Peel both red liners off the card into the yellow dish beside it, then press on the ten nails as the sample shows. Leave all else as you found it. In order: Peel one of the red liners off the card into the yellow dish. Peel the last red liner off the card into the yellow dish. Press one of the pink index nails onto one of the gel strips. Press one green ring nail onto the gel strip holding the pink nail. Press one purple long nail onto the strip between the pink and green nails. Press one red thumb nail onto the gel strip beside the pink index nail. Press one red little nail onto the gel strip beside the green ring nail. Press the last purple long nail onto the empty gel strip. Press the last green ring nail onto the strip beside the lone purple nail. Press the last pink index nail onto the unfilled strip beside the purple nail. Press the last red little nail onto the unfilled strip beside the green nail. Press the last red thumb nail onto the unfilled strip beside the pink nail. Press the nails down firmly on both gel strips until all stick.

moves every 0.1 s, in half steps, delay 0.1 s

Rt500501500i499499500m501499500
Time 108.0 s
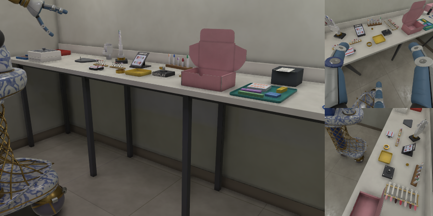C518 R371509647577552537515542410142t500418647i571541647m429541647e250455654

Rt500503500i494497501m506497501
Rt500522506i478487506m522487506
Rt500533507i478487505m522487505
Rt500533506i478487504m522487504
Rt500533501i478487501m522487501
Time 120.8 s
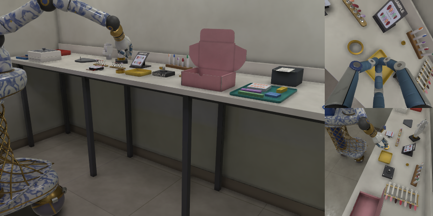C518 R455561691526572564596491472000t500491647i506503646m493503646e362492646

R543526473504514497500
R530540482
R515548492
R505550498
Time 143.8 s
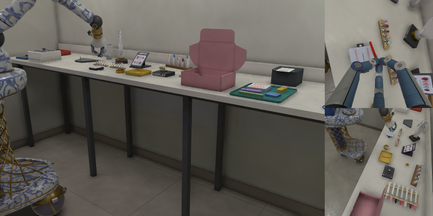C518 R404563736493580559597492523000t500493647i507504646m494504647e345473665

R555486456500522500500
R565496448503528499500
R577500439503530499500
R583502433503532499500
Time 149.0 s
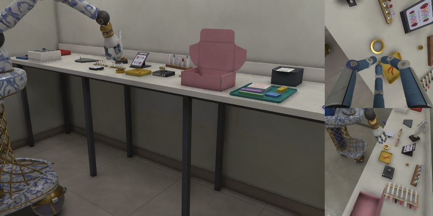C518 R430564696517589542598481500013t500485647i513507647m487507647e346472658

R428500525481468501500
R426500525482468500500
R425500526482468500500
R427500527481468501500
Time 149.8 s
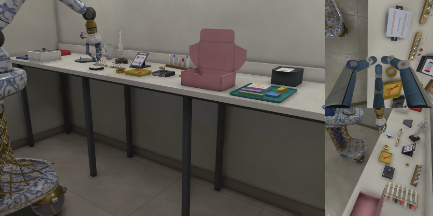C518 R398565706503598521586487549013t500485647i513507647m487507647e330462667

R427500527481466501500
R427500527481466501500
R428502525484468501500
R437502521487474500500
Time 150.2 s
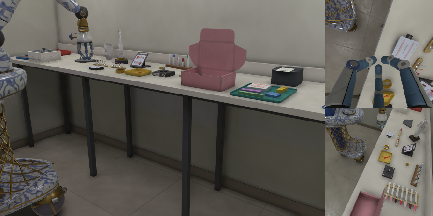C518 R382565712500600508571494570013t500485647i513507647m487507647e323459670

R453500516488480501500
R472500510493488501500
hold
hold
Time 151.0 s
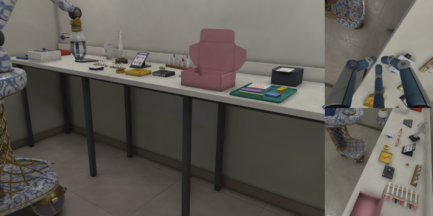C518 R374566714499600501562499578012t500482646i511506647m489506647e320458672

Rt500487501
Rt500486501
hold
hold
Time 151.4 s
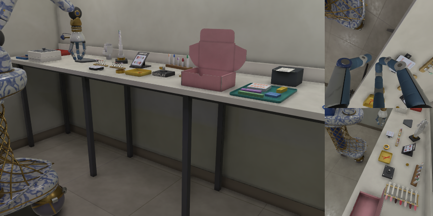C518 R374566714499600501562499578017t500467646i508504647m493504647e320458672

hold
hold
B501499500
B505496500
B514488500
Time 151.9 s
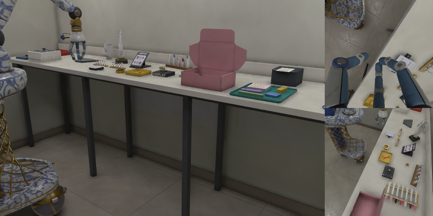C518 R374566715500600501562499578019t500465646i508504647m493504647e320458672

B525480500
B534472500
R501500503 B539468500
B540467500
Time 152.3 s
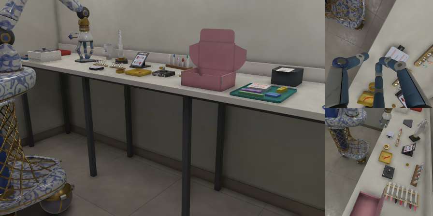C518 R388566725500600501562499578019t500465646i508504647m493504647e334458683

B539468500
B536471500
B530476500
B520483500
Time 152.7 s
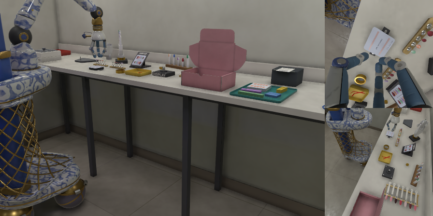C518 R404566737499600501562499578019t500465646i508504647m493504647e349458694

B509492500
hold
hold
hold
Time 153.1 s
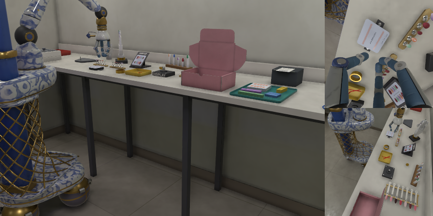C518 R406565739499600501562499578019t500465646i508504647m493504647e352458696

hold
hold
R510502503496502503500
R524506506495506506500
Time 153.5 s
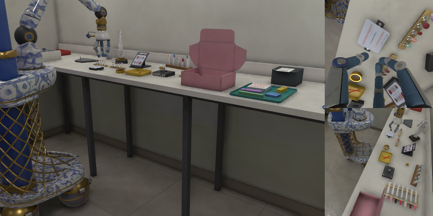C518 R406566739499600500562500578019t500465646i508504647m493504647e353459697

R546512511489512512500
R563518513484516517500
R569522518483518520500
R564520520484518518500
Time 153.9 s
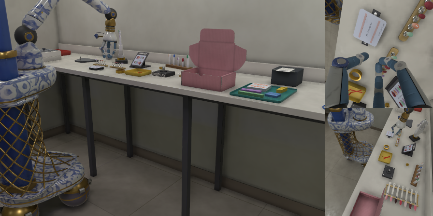C518 R418569741487599491569516570019t500465646i508504647m493504647e365471705

R555520520486514513500
R546522520491508509500
R536520521495506506500
R526518520495506504500
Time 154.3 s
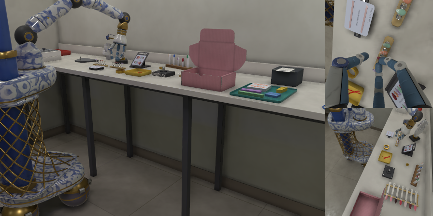C518 R427573745477596485572527563019t500465646i508504647m493504647e377488712

R517512516496504503500
R511508510497502501500
hold
R504502502500500500500
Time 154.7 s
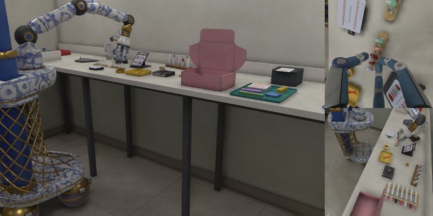C518 R430575748476595483573530561019t500465646i508504647m493504647e380495714

hold
R500500500
hold
hold
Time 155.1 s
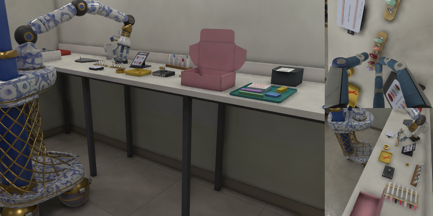C518 R430575748475595483573530561019t500465646i508504647m493504647e380495714

hold
R498500499
R496500500
hold
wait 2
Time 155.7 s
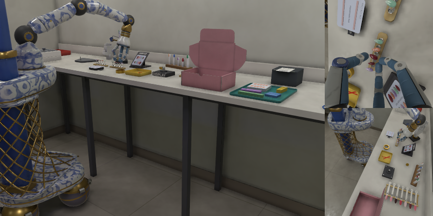C518 R429575748475595483573530561019t500465646i508504647m493504647e379494714

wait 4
R496504498
R496508495
R496512495498502499500
R497512496
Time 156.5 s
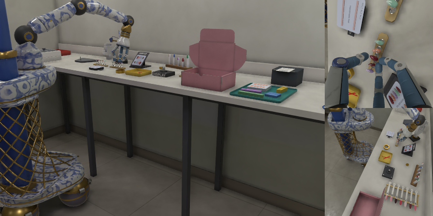C518 R429577747476595483574530561019t500465646i508504647m493504647e379494714

R496510498
R496508498500502500500
R498506499
hold
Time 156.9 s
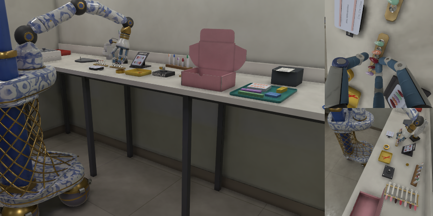C518 R428579747475595483574530560019t500465646i508504647m493504647e379494714

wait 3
Rt500501501
R498500499
hold
Rt500502500
Rt500503500
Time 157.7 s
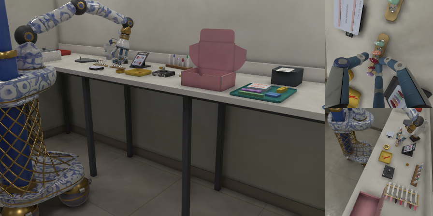C518 R428579747476595483574530560017t500467647i508504647m493504647e379494714

hold
Rt500503500
Rt500503499
Rt500503499
hold
Rt500503500m499500500
hold
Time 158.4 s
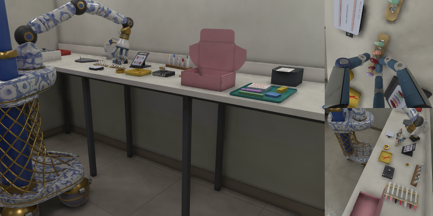C518 R428579747475595483574530560017t500468647i508504647m493504647e379494714

hold
Rt500503499m500500499
Rt500503499m501499499
Rm502498499
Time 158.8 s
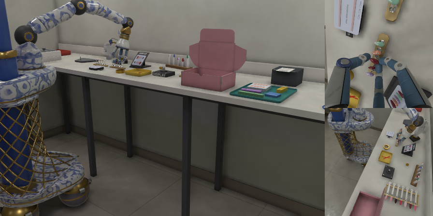C518 R428579747475595483574530560017t500470647i507504647m492505647e379494714

R499500497t500503500m501499500
hold
hold
hold
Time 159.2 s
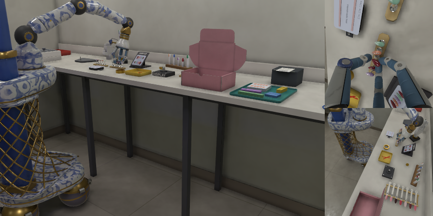C518 R428579746476595483574530560013t500473647i507504647m492504647e379493714

hold
hold
hold
hold
R499498502503496499500
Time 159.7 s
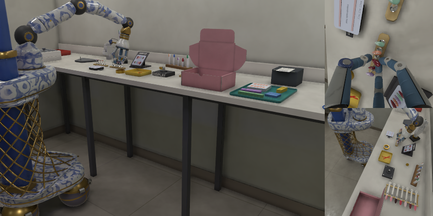C518 R428579746476595483574530560013t500473647i507504647m492504647e379493714

R497498501506492497500
R496498498508490493500
R496496498512490490500
R498496499515494488500
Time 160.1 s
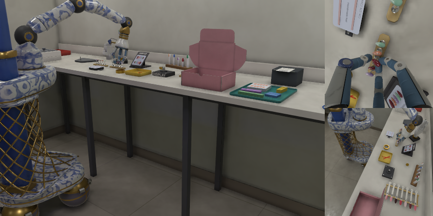C518 R428579746480597486572524565013t500473647i507504647m492504647e376488712

R498494499517498484500
R497494496516498482500
R495496497516500482500
R495496497515500485500
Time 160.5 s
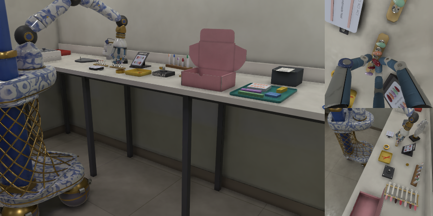C518 R428578746492600497572508569013t500473647i507504647m492504647e371477708

R497498496514500487500
R497498496509500491500
R497498496505500494500
R498500499
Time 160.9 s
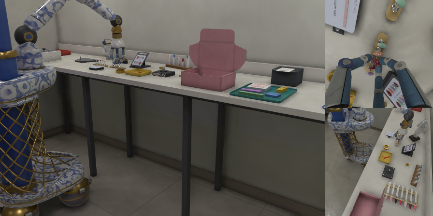C518 R427578746500600506573496569013t500473647i507504647m492504647e368473704

Rm501500500
Rm502500499
hold
Rm502499499
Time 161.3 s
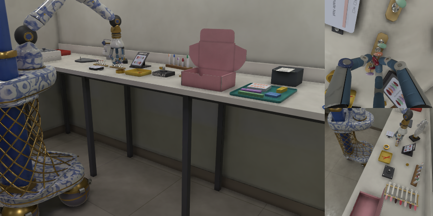C518 R427578746501600506573495569013t500473647i507504647m493505647e368472704

Rm501499500
Rm500499500
hold
hold
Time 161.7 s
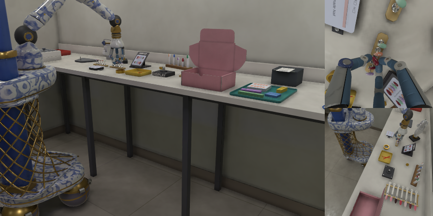C518 R427578746501600506573495569013t500473647i507504647m493504647e368472704

hold
hold
R500500500498500504500
R500500500495498506500m500500499
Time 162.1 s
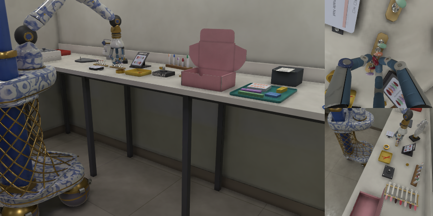C518 R427578746500600506573495569013t500473647i507504647m493504647e368473705

R502502501490496511500
R501502503489496512500
R501502503488496514500m500499500
R502502501488496514500
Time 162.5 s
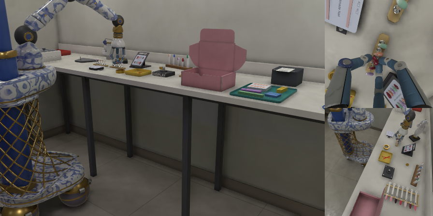C518 R427578746493600499571506570013t500473647i507504647m492505646e372478708

R504504502488496514500
R503504504488496514500
R501502503486498513500
R501502503487498511500
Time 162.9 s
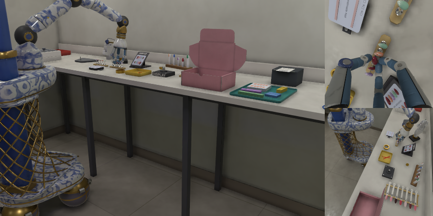C518 R427579746482598490567519571013t500473647i507504647m492504647e376486711

R502502501490500511500
R502502501491500509500
R500502500493500505500
R499502502495500504500
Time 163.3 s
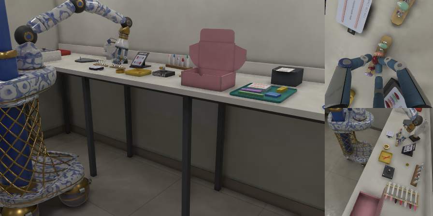C518 R427579746476595483565529570013t500473647i507504647m492504647e379493714

hold
hold
hold
hold
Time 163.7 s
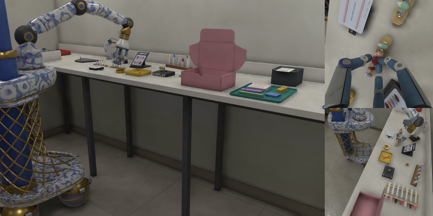C518 R427579746474595481565531569013t500473647i507504647m492504647e379494714

Rt500498500
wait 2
Rt500498500
hold
Rt500498500
Rt500498500
hold
Rt500498500
hold
Rt500498500
hold
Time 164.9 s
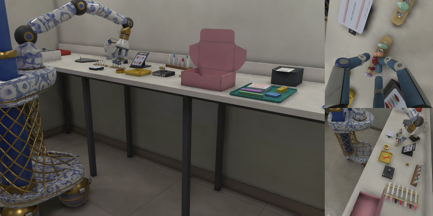C518 R427579746474595481565531569018t500466647i507504647m492504647e379494714

Rt500498500
hold
R502500501t500498500
hold
R502500501
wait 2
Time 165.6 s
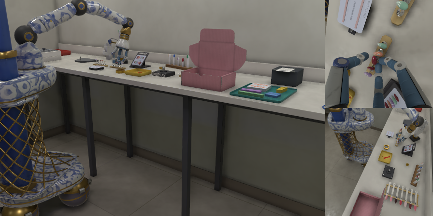C518 R427579747474595481565531569019t500465647i507504647m492504647e380495714

hold
R504500502
R510500503
R515502501
R518500500
